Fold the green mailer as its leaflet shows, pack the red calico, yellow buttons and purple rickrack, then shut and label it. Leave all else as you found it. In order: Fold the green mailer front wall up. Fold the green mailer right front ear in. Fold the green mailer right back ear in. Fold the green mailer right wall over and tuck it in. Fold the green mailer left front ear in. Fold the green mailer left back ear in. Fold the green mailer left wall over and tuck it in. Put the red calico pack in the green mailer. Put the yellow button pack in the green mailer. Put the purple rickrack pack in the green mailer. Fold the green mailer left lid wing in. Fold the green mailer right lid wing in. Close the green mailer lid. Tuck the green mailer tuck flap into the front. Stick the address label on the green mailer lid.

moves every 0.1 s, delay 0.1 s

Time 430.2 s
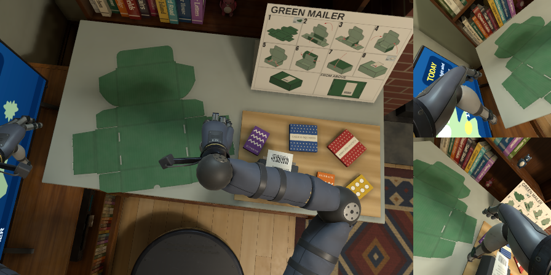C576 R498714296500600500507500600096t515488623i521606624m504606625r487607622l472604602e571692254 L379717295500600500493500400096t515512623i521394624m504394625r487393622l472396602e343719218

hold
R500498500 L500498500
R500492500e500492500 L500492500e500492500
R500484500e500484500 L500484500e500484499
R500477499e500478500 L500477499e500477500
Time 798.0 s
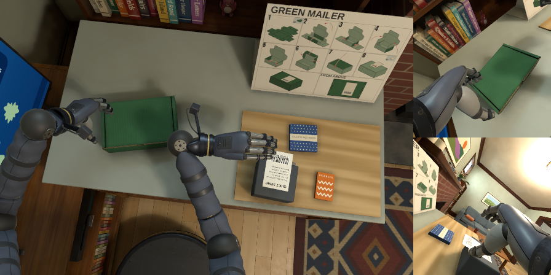C576 R533727297576564496564424497083t515497624i521595626m504596625r487596621l472597606e507737227 L420730313515597480468486406081t515502624i521405625m504406626r488404622l473405607e361718244

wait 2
R500499500 L500499499
hold
R501498500 L500499498
hold
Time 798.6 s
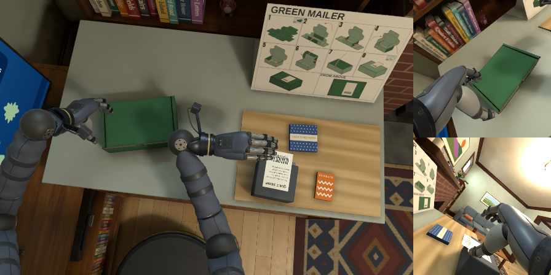C576 R533726297577564495564423497083t515497624i521595626m504596625r487596621l472597606e507737227 L420730313515597480468486406081t515502624i521405625m504406626r488404622l473405607e361718244

hold
hold
Ri499501500m500499500
Rt500498500i498504500m499488499r500493500l500499501
Rt500494500i496507499m500461482r501467492l502480504
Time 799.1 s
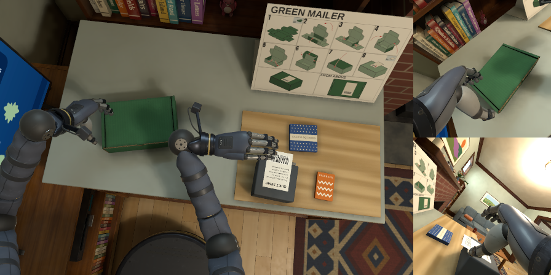C576 R533726297576564495564423497083t515497624i521596626m504595625r487596621l472597606e507737227 L420730312515597480468486406081t515502624i521405625m504406626r488404622l473405607e360718244

Rt500492499i495508498m501453464r502448469l506452493
Rt500493498i496506498m502463453r502454451l507444467
Rt500496499m502484466r502476455l504464453
Rr501495474l501488463
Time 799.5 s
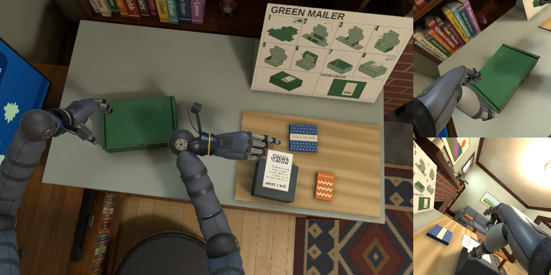C576 R533726297577564495564423497071t515489623i516605624m505546584r489541583l479541589e507737227 L420730312515597480468486406081t515502624i521405625m504406626r488404622l473405607e360718244

R500500500l499501482
Rr500501497l500501494
Rm500500499r500500498
Rt500501500i499496501l501500498 Lt500496500i500503500m500501499r500501500l500502501
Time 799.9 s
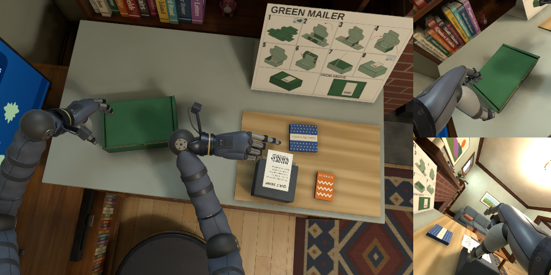C576 R533726297577564495564423497072t515488623i515605624m506544575r490541567l478539561e507737227 L420730312515597480468486406081t515502624i521405625m504406626r488404622l473405607e360718244

R500502500500501500500t500510502i499484502l501500499 Lt500487500i500511500m500510499r500509500l500510502
R500505500t500511501i500482501 Lt500486501i500513501m500512500r500511500l500512502
R501508500500501500500t500515501i500486501 Lt500488500i500512500m500512500r500511500l500507501
R501508500t500511500i500489500 Lt500495500i500505500m499505500r500504500l499504500
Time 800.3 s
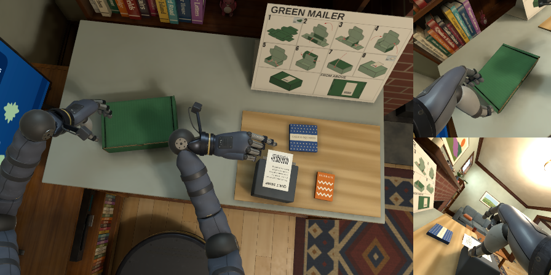C576 R533728297576564495564423496054t515497625i515589625m506544574r490540566l479539560e506737227 L420730312515597480468486406059t515490624i521416626m505415625r488413622l473416609e360718244

R501508500500501500500t500511500i500487500 Lt500501500i501500500m499501500r500505500
R500508500t500512500 Lt501492500i500504500m500503500r500504500l500502500
R500508500500501500500t500511500i500488500 Lt500501500i500501500m500500501
R501507500t500510500i500493500 Lt500492500i500505500m500502500
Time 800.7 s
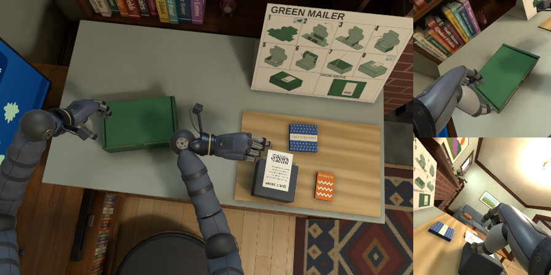C576 R534731297576564494564423496036t515509625i515577625m506544574r490540566l479539560e506737227 L420730312515597480468486406053t515487624i521419626m504419625r488419622l472418609e360718244

R501507500500501500500t500509500 Lt500502500i500499500
R501508500t500509500i500496500
R500508500500501500500t500500499i500496500 Lt500503500
R501508500t500500499i500499500
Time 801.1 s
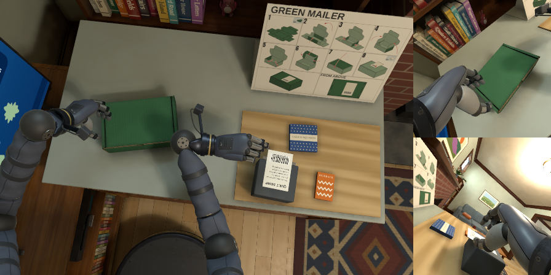C576 R534734297576564493564423495019t515522625i515569625m506544574r490540566l479539560e506737227 L420730312515597480468486406049t515484624i521421626m504420625r488420622l473418609e360718244

R501507500500501500500t500502500i500498500
R501507500t501510499i501492498m500500499r500500499l500500498
R501507500500501500500t500503501i500499500m500500501r500500501l500500499
R501508500500501500500t500502500i500498500m499500500r500500501
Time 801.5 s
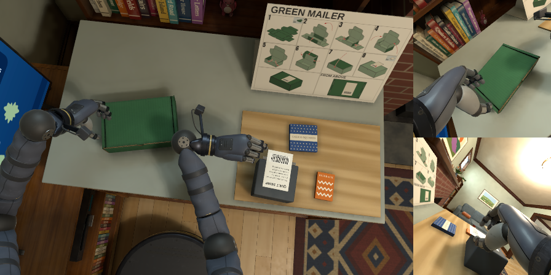C576 R534737297576564492564423494016t515524624i515566625m506544574r490540566l479539560e505737227 L420730312515597480468486406050t515485624i521421625m504420625r488420622l473418609e360718244

R501508500i499504501m500500501r500500501l500500501
R500508500500501501500
R500508500
R501507500500501500500
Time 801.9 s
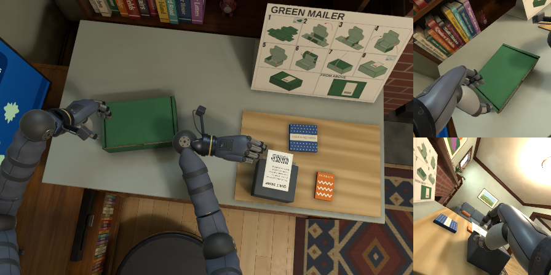C576 R534741297576564490564423493014t515526624i515567625m506544575r490540566l478539560e505737227 L420730312515597480468486406050t515485624i521421625m504420625r488420622l473418609e360718244

R501508500500501500500
R501507500500501500500
R501505500
hold
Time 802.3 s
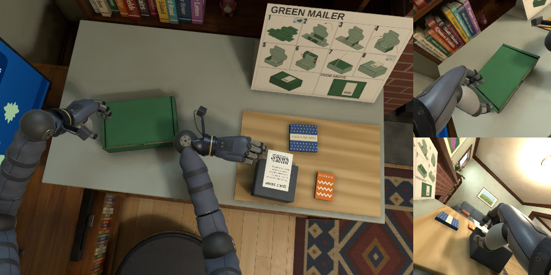C576 R535744297576564489564423492014t515526624i515567625m506544575r490540566l478539560e504737227 L420730312515597480468486406050t515485624i521421625m504420625r488420622l473418609e360718244

hold
hold
R507500499501502500500e499500501
R514500498500504500500e501500501
R515500497500504500500
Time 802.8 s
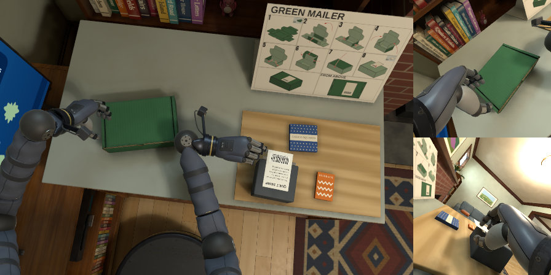C576 R536745297576564489564423491014t515526624i515567625m506544575r490540566l478539560e504737227 L420730312515597480468486406050t515485624i521421625m504420625r488420622l473418609e360718244

R514499497500503500500
R512499497500503500500
R511500498
R507500499500501500500
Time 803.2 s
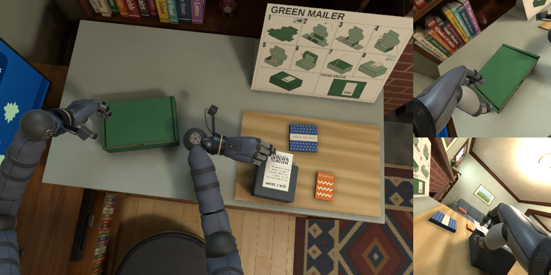C576 R542744296575564485563423488014t515526624i515567625m506544575r490540566l478539560e506737227 L420730312515597480468486406050t515485624i521421625m504420625r488420622l473418609e360718244

hold
hold
hold
Rt499505500i500495500
hold
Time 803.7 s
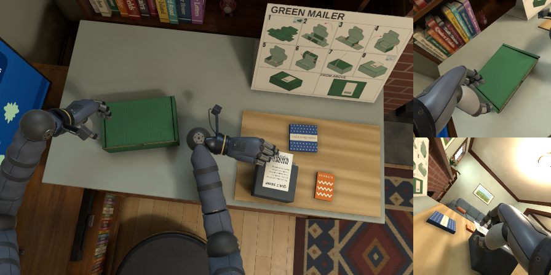C576 R544744296575564484563423487014t515526624i515567625m506544575r490540566l478539560e507737227 L420730312515597480468486406050t515485624i521421625m504420625r488420622l473418609e360718244

Rt500504500i501494500
Rt501504500i501495500
Rt500503500
Rt500503500
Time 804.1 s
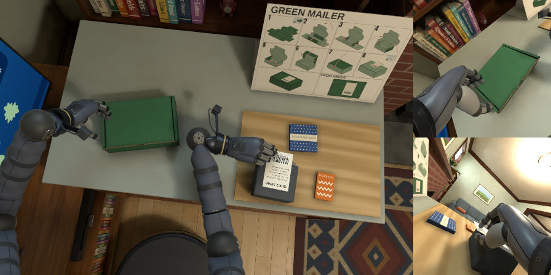C576 R544744296575564484563423487006t515531624i516561626m506544575r490540566l478539560e507737227 L420730312515597480468486406050t515485624i521421625m504420625r488420622l473418609e360718244

Rt500500499i500498499m500500499r500500499
Rt501500500i500498500l501500499
Rt500501500l501500500
Rt500501500i500499500l500500499
Rm500500499r500500499
Rt500501501i500501500m500500501r500500501l500500501
Rr500500501
Rt500504500i500496500
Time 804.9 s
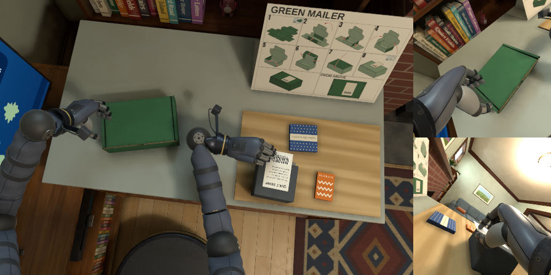C576 R544744296575564484563423487001t515534624i516557625m506544573r490540565l478539559e507737227 L420730312515597480468486406050t515485624i521421625m504420625r488420622l473418609e360718244

Rt500506500
Rt500506500
Rt500502499i501498499l500500499
Rt500501499i500498499m500500499r500500499
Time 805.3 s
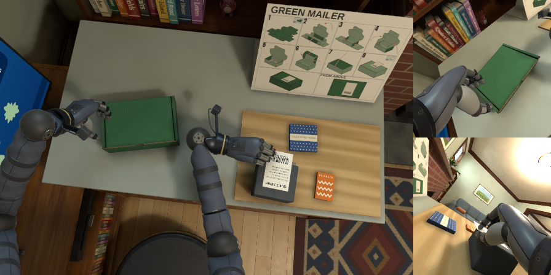C576 R543744296575564484563423487000t515537625i516556626m506544575r490540566l479539560e507737227 L420730312515597480468486406050t515485624i521421625m504420625r488420622l473418609e360718244

Rm500500498r500500498
Rl501500499
hold
hold
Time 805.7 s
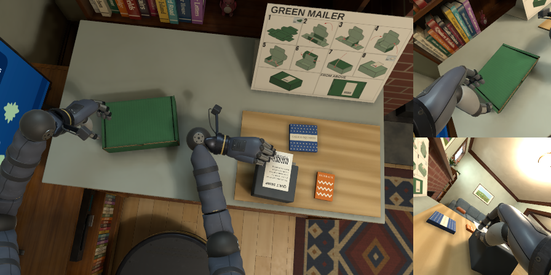C576 R544744296575564484563423487000t515537624i516556626m506544573r490540565l479539559e507737227 L420730312515597480468486406050t515485624i521421625m504420625r488420622l473418609e360718244

hold
hold
R500501500
hold
hold
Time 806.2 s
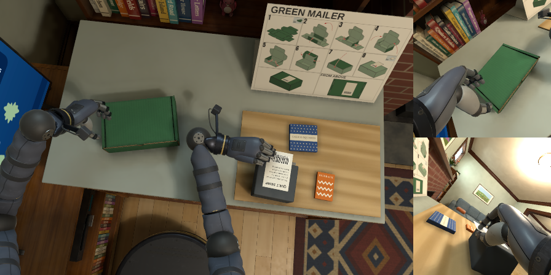C576 R544744296575564484563423487000t515537624i516556626m506544573r490540565l479539558e507737227 L420730312515597480468486406050t515485624i521421625m504420625r488420622l473418609e360718244

hold
R500494499
R500486499
R500480500
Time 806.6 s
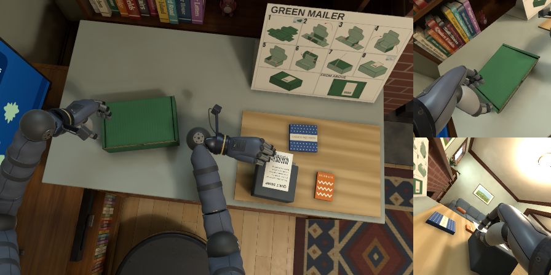C576 R544743295575564484563423487000t516538624i516555625m506544573r490540565l479539558e507737227 L420730312515597480468486406050t515485624i521421625m504420625r488420622l473418609e360718244

R499476501i500499500 L500499500
R498469501e497495505
R498464501e496494506
R498464500e497493508
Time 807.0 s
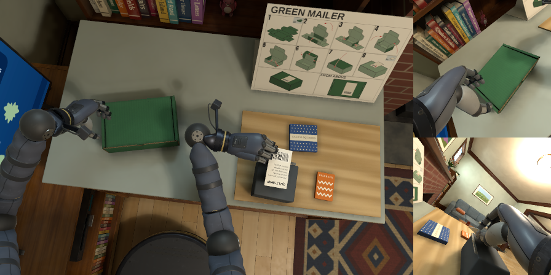C576 R543734296575564484563424487000t515538624i516554625m506544573r490540565l479539558e507736229 L420729312515597480468486406050t515485624i521421625m504420625r488420622l473418609e360718244

R499469500t500501500e499493508
R500481500
Ri500499500
hold
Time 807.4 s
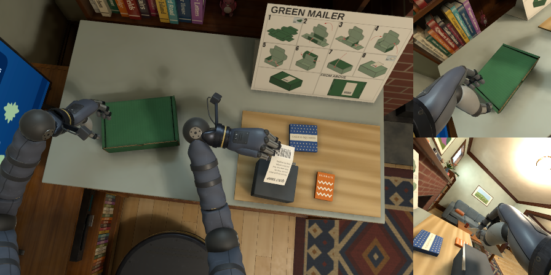C576 R543721296575565484563424487000t515539624i516554625m506544573r490540565l479539558e507734231 L420730312515597480468486406050t515485624i521421625m504420625r488420622l473418609e360718244

R500500500
R499500500
R493498499500495500500e503505495
R485497499500489500500e507510490
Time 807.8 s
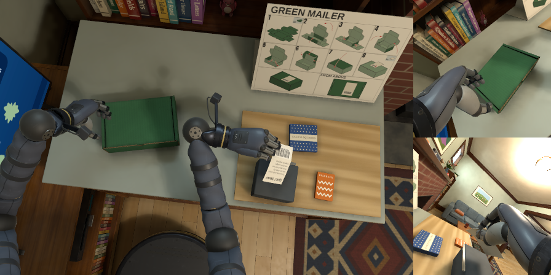C576 R543721296575564484563423487000t515539624i516554625m506544573r490540565l479539558e507734231 L420730312515597480468486406050t515485624i521421625m504420625r488420622l473418609e360718244

R479497498500484500500e512512488
R476497498500482500500e516511488
R475497498500481500500e515509488
R475496499500481500500e509509487
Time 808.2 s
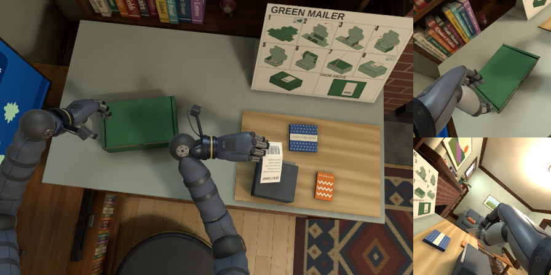C576 R533719296577564503564423503000t515539624i516553625m506544573r490540565l479539558e511738227 L420730312515597480468486406050t515485624i521421625m504420625r488420622l473418609e360718244

R475496499500480500500
R475496498500480500500
R476496498500481500500
R476496499500481500500
